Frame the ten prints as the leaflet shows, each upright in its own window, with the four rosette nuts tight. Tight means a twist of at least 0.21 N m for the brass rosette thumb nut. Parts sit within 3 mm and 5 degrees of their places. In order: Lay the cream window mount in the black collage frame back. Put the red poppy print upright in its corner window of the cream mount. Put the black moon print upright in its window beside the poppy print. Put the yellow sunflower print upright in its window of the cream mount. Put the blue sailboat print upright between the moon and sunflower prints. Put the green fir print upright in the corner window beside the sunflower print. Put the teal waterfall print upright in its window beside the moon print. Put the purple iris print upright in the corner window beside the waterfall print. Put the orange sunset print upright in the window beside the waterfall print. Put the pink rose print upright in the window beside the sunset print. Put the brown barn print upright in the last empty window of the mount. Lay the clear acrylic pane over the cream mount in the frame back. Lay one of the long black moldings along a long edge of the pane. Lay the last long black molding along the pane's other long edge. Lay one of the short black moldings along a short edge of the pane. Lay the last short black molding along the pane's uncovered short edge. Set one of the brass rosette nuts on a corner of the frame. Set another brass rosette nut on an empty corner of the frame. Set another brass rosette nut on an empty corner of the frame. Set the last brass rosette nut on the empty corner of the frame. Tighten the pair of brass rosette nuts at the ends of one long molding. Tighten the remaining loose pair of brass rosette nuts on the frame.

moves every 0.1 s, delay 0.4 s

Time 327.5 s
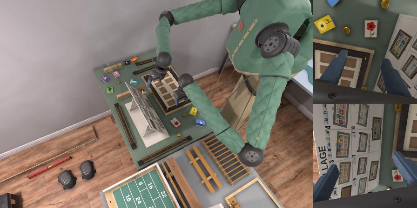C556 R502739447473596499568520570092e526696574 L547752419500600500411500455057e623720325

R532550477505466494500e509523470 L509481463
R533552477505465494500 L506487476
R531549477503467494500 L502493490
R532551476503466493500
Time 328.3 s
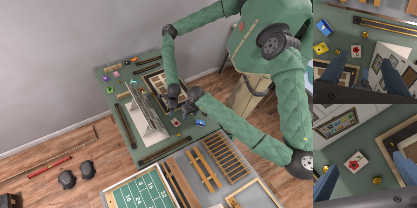C556 R529784425493600500477498597092e530709552 L553737386500600500411500455057e648678303

R507508497500493499500
hold
hold
R501499501
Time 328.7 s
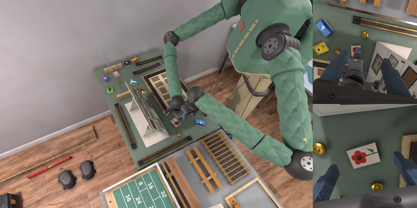C556 R539801417499600501441499580092e534714540 L553737386500600500411500455057e648678303

hold
hold
R501498503
L501499502
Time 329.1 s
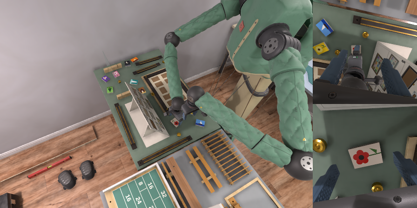C556 R540802416500600501438499578092e535715539 L553737386500600500411500455057e647679303

hold
hold
hold
R504510503500499500500
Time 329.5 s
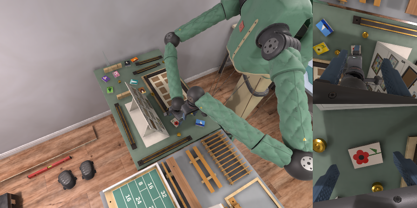C556 R540802417500600501438499579092e535715539 L553737386500600500411500455057e648678303

R506522504
R507527504500499500500
R505522503
R504518502499499500500
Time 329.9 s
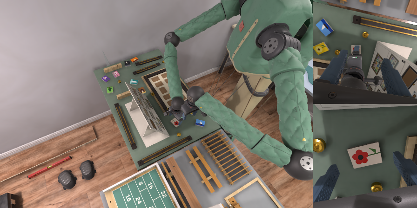C556 R540802417500600501438499578092e535715539 L553737386500600500411500455057e647679303

R502513501499499500471
hold
hold
hold
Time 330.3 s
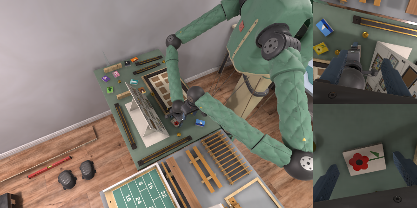C556 R542814418500600501437500578092e538720539 L553737386500600500411500455057e647679303

hold
hold
hold
hold
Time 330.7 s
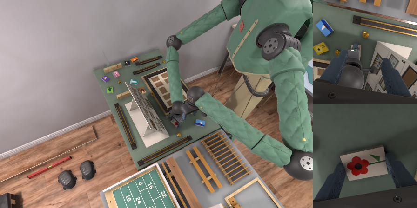C556 R542816418500600500436500577067e539722538 L553737386500600500411500455057e647679303

R501498502
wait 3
R500489501
R500480504500503500500
R499475515500515501500
R498476527501529502500
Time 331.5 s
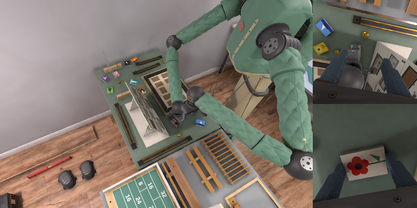C556 R542816418500600500436500577067e539722539 L553737386500600500411500455057e647679303

R496480536501538502500
R496484541500543502500
R496487542500544502500
R496489541500545502500e510513537
